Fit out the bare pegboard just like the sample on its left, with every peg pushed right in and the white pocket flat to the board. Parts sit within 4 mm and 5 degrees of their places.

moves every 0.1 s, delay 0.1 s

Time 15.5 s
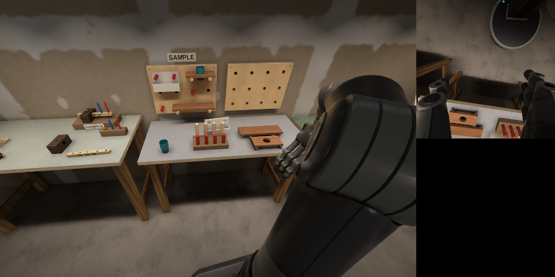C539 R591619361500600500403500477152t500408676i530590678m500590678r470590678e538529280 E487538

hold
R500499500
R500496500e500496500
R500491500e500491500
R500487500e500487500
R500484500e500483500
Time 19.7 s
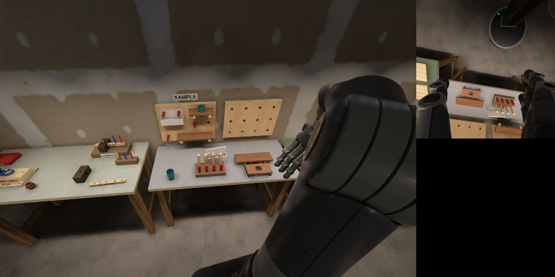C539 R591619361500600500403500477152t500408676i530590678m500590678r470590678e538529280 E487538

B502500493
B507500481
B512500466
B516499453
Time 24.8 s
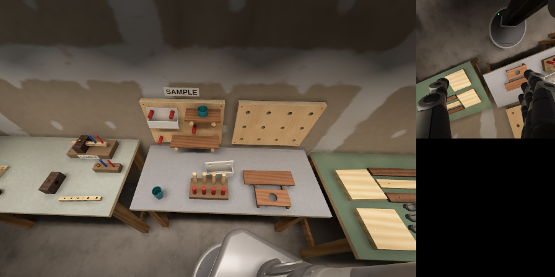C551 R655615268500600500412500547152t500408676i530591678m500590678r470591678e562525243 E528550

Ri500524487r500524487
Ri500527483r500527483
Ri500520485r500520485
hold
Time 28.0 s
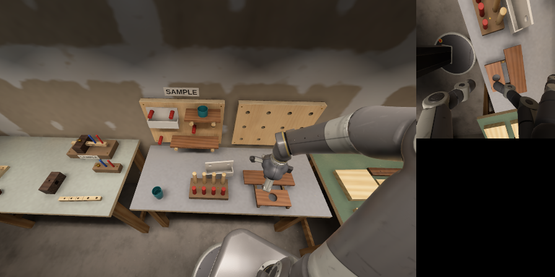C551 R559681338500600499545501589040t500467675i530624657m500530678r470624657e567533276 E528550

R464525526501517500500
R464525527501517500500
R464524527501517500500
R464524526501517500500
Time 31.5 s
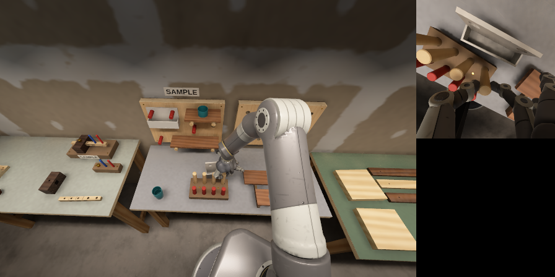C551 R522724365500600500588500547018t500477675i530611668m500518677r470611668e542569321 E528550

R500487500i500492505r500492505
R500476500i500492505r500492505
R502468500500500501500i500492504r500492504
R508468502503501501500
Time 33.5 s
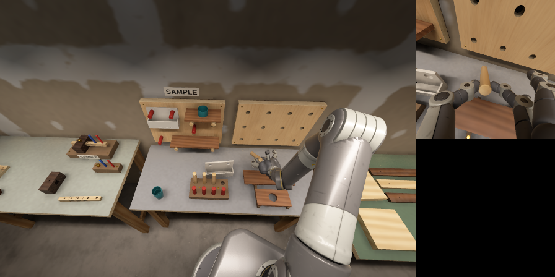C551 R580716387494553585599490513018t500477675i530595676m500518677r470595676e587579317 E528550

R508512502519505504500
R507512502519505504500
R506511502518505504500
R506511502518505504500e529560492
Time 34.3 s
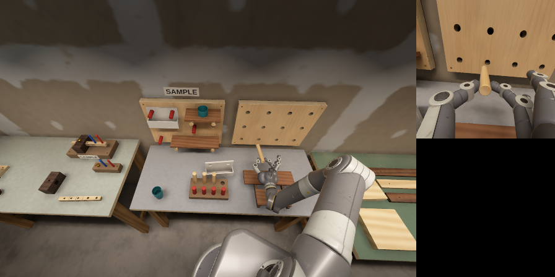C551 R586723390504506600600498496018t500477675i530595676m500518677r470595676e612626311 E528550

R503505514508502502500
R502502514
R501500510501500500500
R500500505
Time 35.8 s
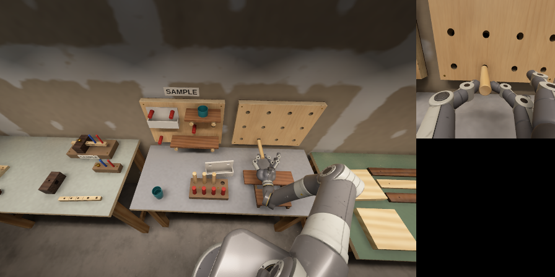C551 R588724398505498600600500495018t500477675i530595676m500518677r470595676e611632311 E528550

R501499505
R501499505e496497504
R500500505
R500500505
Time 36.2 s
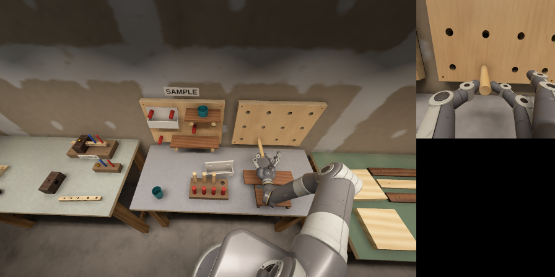C551 R588724400505498600600500495018t500477675i530595676m500518677r470595676e610631313 E528550

R500500505
R500500505
R500500505
R500500504
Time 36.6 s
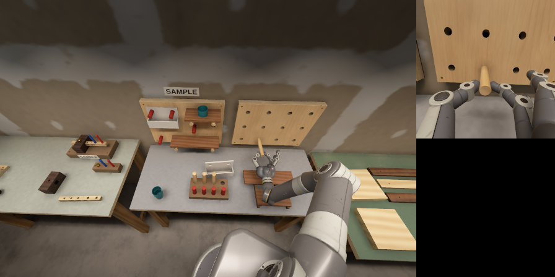C551 R588724403505498600600500495018t500477675i530595676m500518677r470595676e609632314 E528550

hold
hold
hold
R501500502t500515494m500477490
R501500505t500499500m500499500
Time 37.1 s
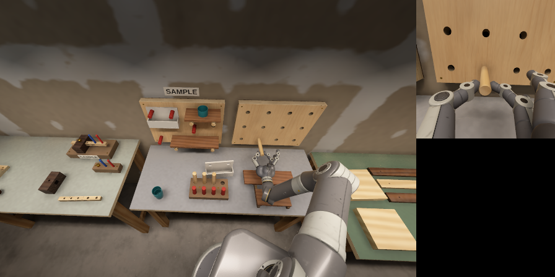C551 R588724404506498600600500494018t500477675i530595676m500518677r470595676e608632314 E528550

R500500507t500499500m500501500
R500499507t500498500m500502500
R500499505t500497500m500503500
R500500503t500492500i500508496m500510500r500508496
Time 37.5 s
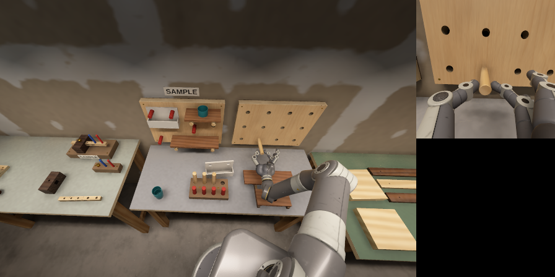C551 R588724406505498600600500495024t500474675i530595676m500521678r470595676e607632315 E528550

R500500502t500490501i500517491m500510500r500517491
R500500500t500495501i500517490r500517490
R499500488i500516489r500516489
R497500476i500514490r500514490
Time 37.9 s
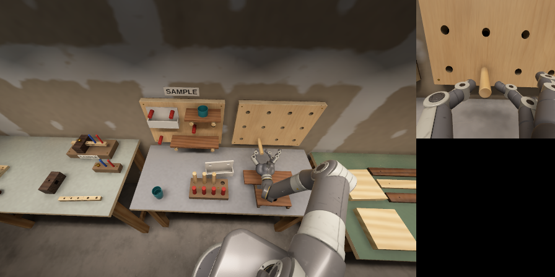C551 R588724405505498600600500495041t500467676i530613666m500531678r470613666e608632314 E528550

R489499474e507500494
R481498481i500506495r500506495e502501498
R481499496e497503502
R488500509i500502498r500502498e492504506
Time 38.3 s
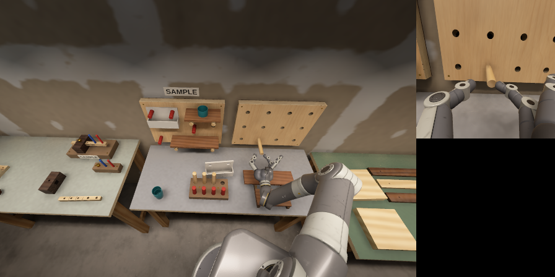C551 R582724397506499600600500494041t500467676i530622660m500531678r470622660e610632313 E528550

R494500515i500504496r500504496
R498499517
R499499517
R499499519
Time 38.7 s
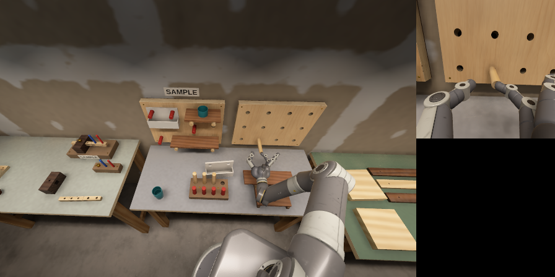C551 R580724403506498600600500494039t500467676i530622659m500529675r470622659e606634316 E528550

R498500523i500503497m500503503
R497500525m500504505
R496500525i500503497m500505508
Rm500506509
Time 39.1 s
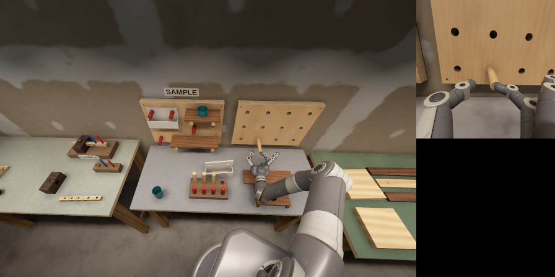C551 R580724406509498600600500491038t500467676i530621660m500528672r470622659e605635318 E528550

Rm500507510
Rm500508511
R496500523i500503497m500508512
R497500519m500508512
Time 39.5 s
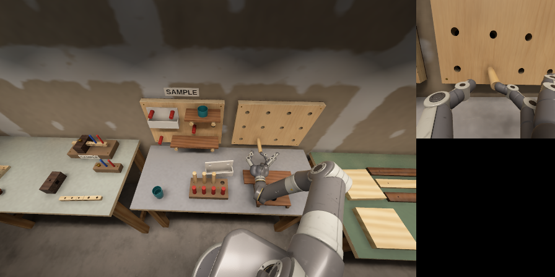C551 R580724405510498599599500490040t500467676i530620661m500530675r470622659e606635318 E528550

R498500514m500507510
R500499505499494501500i500503497
R500499495498494500500
R499499488495494499500i500503497e500478503
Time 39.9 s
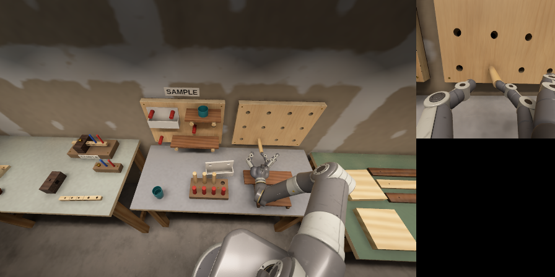C551 R579724399507501600600499493046t500467676i530619662m500536684r470622659e608633313 E528550

R498498483491494499500i500503497m500501499
R495496485487495498500i500503497m500496495
R493496492484495497500i500507494m500495495
R492496497483495496500m500497496
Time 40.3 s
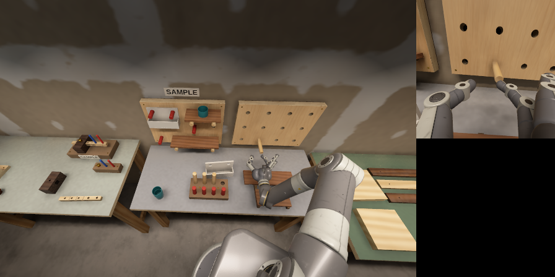C551 R577723394500521598600495501042t500467676i530620661m500532679r470622659e605617317 E528550

R492496497482495496500i500508493
R492496497482495496500i500503497
R491496497483495496500
R491496498483495496500
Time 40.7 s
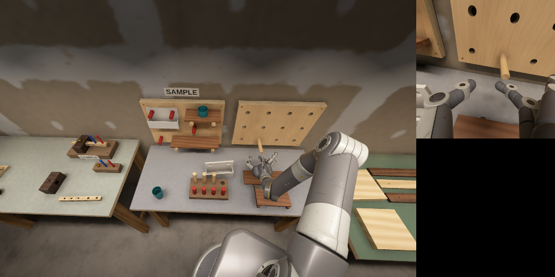C551 R574722393495542591599491509041t500467676i530625657m500531678r470622659e593596321 E528550

R491496498482496496500e464457502
R489495497482496496500e463460500
R486494495482495496500e466463497
R480493492482495496500e464465496
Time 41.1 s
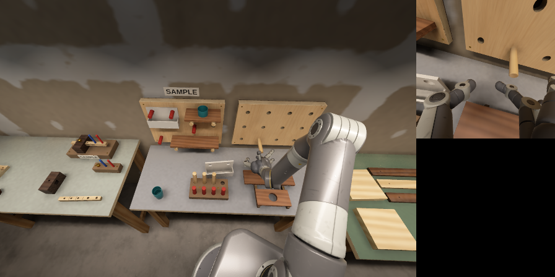C551 R568720390492567574597489521041t500467676i530625657m500531678r470622659e579579321 E528550

R471492489482496496500
R461490486482496496500
R455489484482495496500
R453488483482495496500
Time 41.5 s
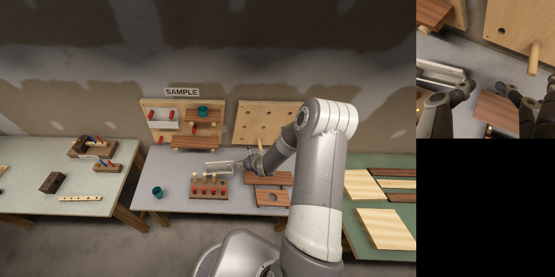C551 R550716383492585553595490530041t500467676i530625657m500531678r470622659e561565318 E528550

R453489482482496496500
R452489482482496496500
R451489483482495496500
R452489483483495497500
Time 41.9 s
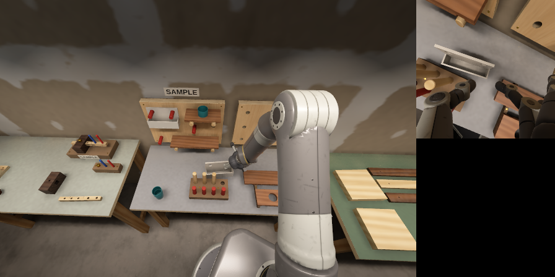C551 R529711375495596528592493539041t500467676i530625657m500531678r470622659e542557313 E528550

R452490483483495497500
R455492484483495496500e476503498
R459496486485496497500e480507502
R469503489488497498500e484511506
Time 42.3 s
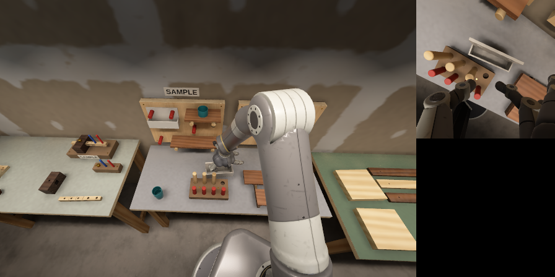C551 R511708367499600506589498545041t500467676i530625657m500531678r470622659e530557311 E528550

R479509492492498499500e489513509
R490510496496499499500e495511508
R497509499e498508506
R500505500e500504503
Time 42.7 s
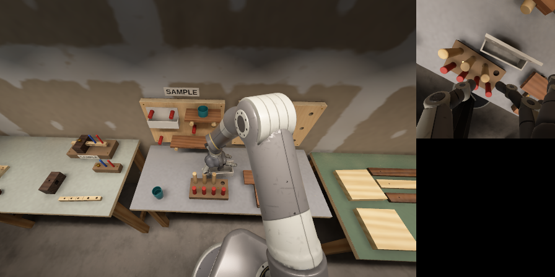C551 R507712366501600500588500547041t500467676i530625657m500531678r470622659e527561314 E528550

Re501501501
R500500500
hold
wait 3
R500505500t500505500m500495500r500503497
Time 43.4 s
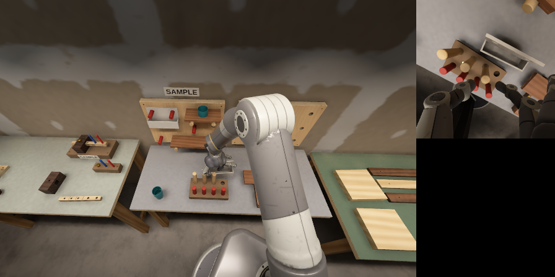C551 R507712366500600500588500547041t500467676i530625657m500531678r470622659e527562314 E528550

R500512500
R500520500t500505500m500495500
R501524500t500505500m500495500
R501521500t500505500m500495500
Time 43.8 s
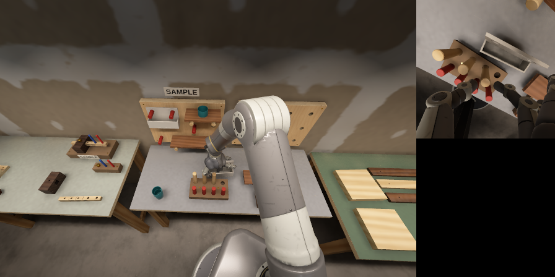C551 R507719366500600500588500547031t500472676i530625657m500526678r470621660e526567318 E528550

R500515500t500505500m500495500
R500507500t500505500m500495500
Rt500505500m500495500
Rt500506498i500499501m500491497r500503497
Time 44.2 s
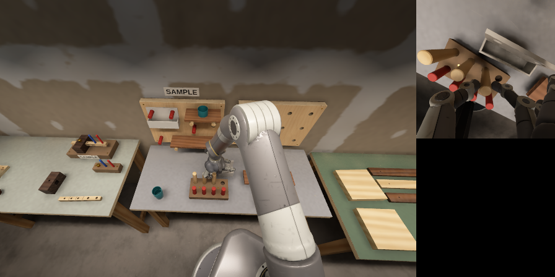C551 R507724366500600500588500547021t500477676i530625657m500522679r470621660e525570319 E528550

Rt500517493i500493506m500474488r500499500
Rt500527487m500459477r500496503
Rt500529486i500492506m500457475r500494505
Rt500529486i500492506m500456475r500495504
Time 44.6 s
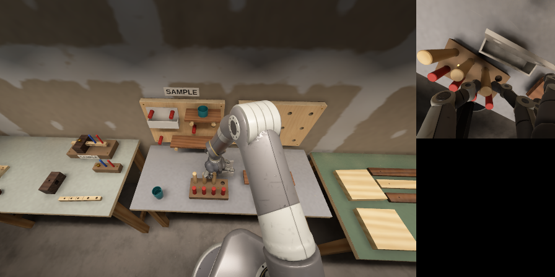C551 R507725366500600500588500547018t500479675i530617663m500520677r470613667e525570319 E528550

Ri500492506r500496503
R500499500i500492505
R500494500i500492505r500497502
R500487500i500492505
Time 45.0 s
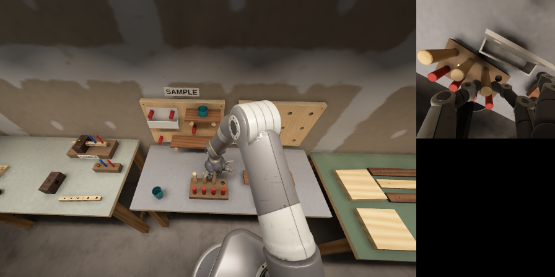C551 R507724366500600500588500547018t500479675i530608669m500520677r470609669e525569319 E528550

R501476500i500492505
R502468500i500492505r500499500
R510468501502500500500
R520474502505500500500r500497502
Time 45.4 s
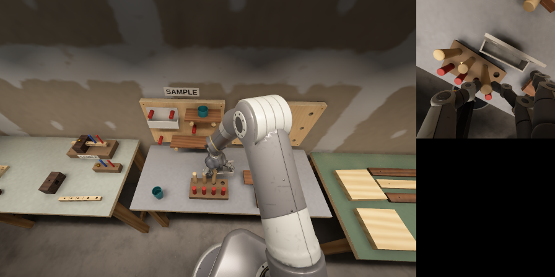C551 R509711366500600502588499547018t500479675i530599675m500520677r470607671e528560313 E528550

R533484504508500500500i500499500r500494503
R544494505511500500500
R550500506513500500500
R553502506514500499500i500498501r500496502
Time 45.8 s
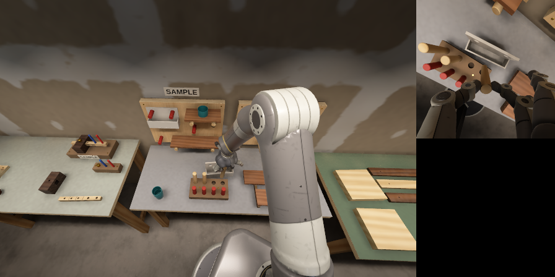C551 R530707369500598521588490546018t500479675i530598675m500520677r470601674e535553308 E528550

R553503506514500499500i500497501r500495502
R553503507515501499500
R554504507515501499500
R554504506514500499500r500498501
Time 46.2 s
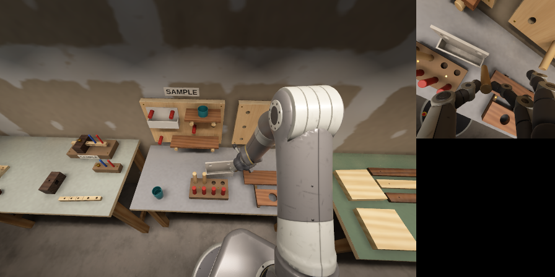C551 R551709372502592539588480542018t500479675i530594676m500520677r470596676e545553309 E528550

R554504506514500500500e531510508
R554504506515500500500e533513509
R553504506515500499500
R554504507515501499500
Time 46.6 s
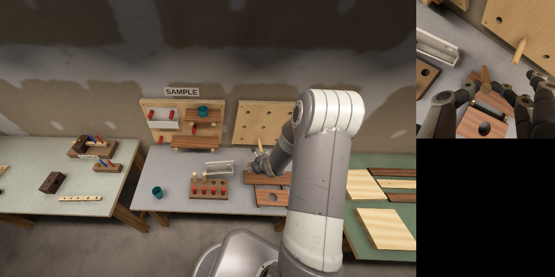C551 R575710376502581558588471538018t500479675i530594676m500520677r470595676e560559313 E528550

R554504508515500499500
R554504507515500500500
R553504507515500500500e546527502
R554504507515500499500e545530500
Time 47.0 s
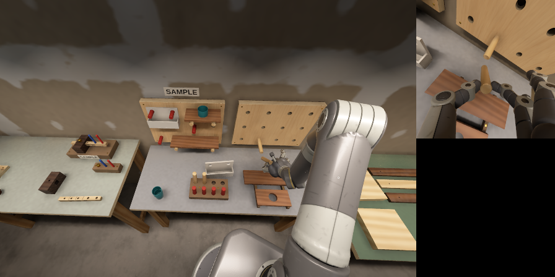C551 R601712380503564576588462529018t500479675i530594676m500520677r470594676e580569314 E528550

R553504508515500499500e546532496
R553505507515501500500e546534492
R553505507515501500500e545537489
R551506507515500499500e543539487
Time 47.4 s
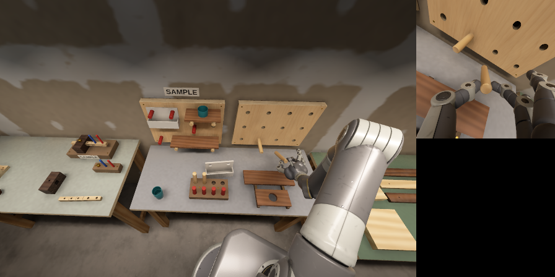C551 R625713384503546589588456520018t500479675i530594676m500520677r470594676e600584311 E528550

R546508507516500499500e541545486
R539512506517500500500
R532515505518501500500
R527518504519501499500
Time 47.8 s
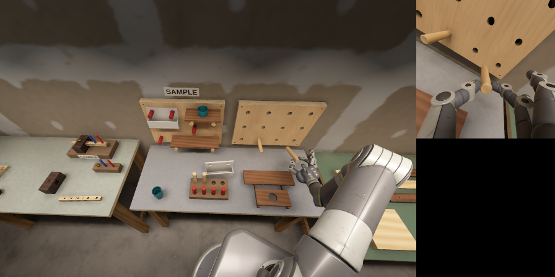C551 R640718386503525597587452509018t500479675i530594676m500520677r470594676e617605304 E528550

R523518506518500499500
R519517508516500500500
R514512512513501500500
R509508515509501500500
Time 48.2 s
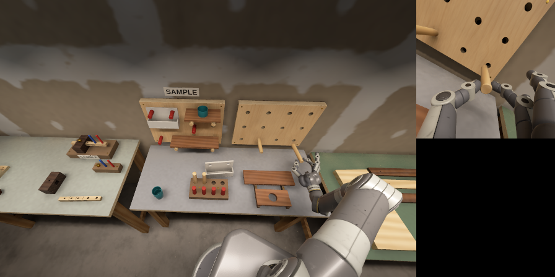C551 R649724389503502600587451498018t500479675i530594676m500520677r470594676e624630297 E528550

R505504515
R501501512501501500500
R500499507
hold
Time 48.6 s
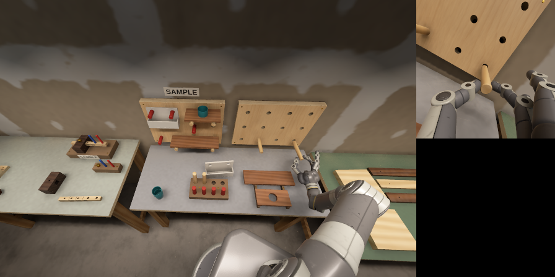C551 R650725394504498600587451496018t500479675i530594676m500520677r470594676e624635297 E528550

hold
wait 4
R500499501
R501498503
R501498504
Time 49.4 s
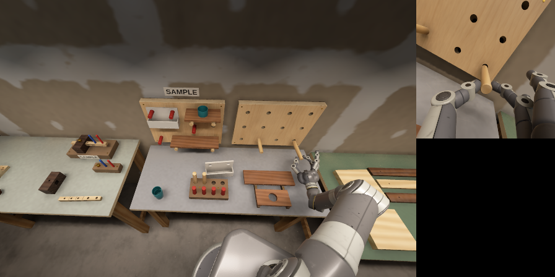C551 R650725395504498600587451495018t500479675i530594676m500520677r470594676e623634298 E528550

R500498504
R500499504
R501499505
R500500505
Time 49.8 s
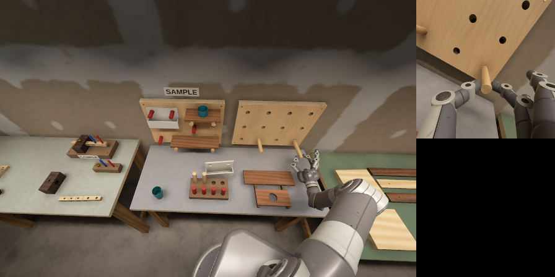C551 R650724397504498600587451495018t500479675i530594676m500520677r470594676e623635298 E528550

R500500505
R500500505
R500500505
R500500504
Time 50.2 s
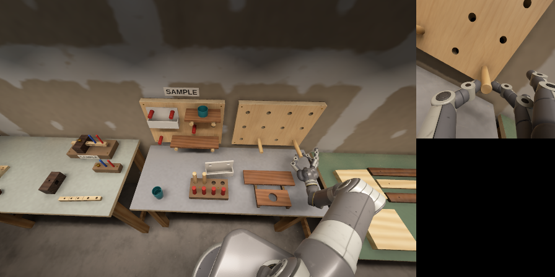C551 R651724399504498600587451495018t500479675i530594676m500520677r470594676e622635299 E528550

hold
hold
hold
R500500502t500515494m500476490
R500500505t500499500m500499500
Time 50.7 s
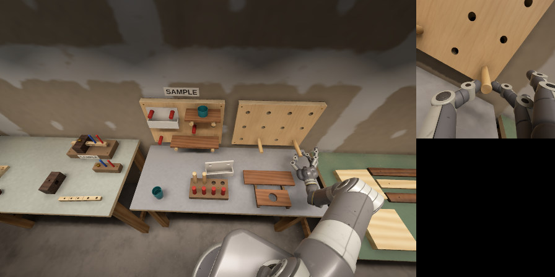C551 R651724400504498600587451495018t500479675i530594676m500520677r470594676e622636300 E528550

R500500507t500498500m500501500
R500500507t500498500m500502500
R500499506t500497500m500503500
R500499504t500492500i500509496m500507500r500509496e496500505
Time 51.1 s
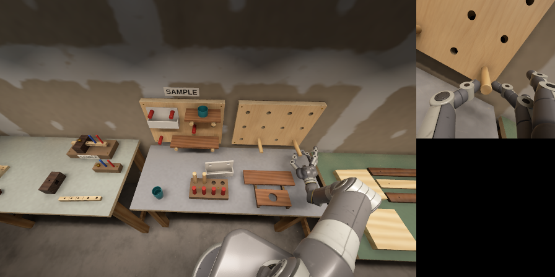C551 R651724402504498600587451495023t500476675i530594676m500523678r470594676e621637301 E528550

R500500503t500490500i500519490m500509500r500517491
R500500500t500493500i500522486m500506500r500517490
R500500488i500518487m500503500r500515490
R498500477i500512491r500514490
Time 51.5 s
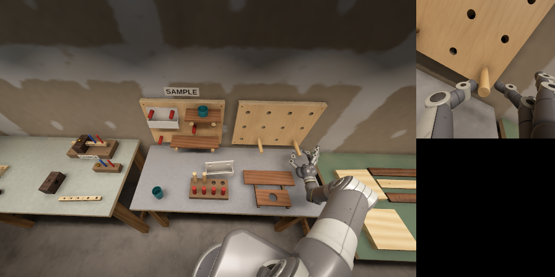C551 R651724403504498600587451495040t500467676i530614666m500531678r470611668e620636301 E528550

R489504477i500507494r500511491
R480509485i500504497
R483509499
R490505509r500502498
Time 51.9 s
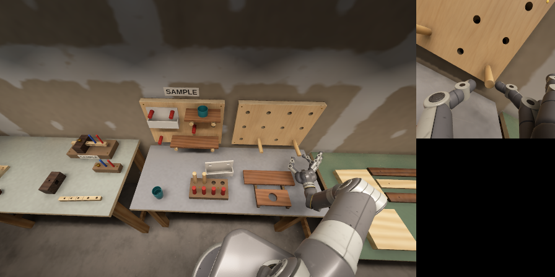C551 R645727395504498600587451495041t500467676i530624657m500531678r470623658e622635299 E528550

R496502514
R498501517
R499501518
R499501518
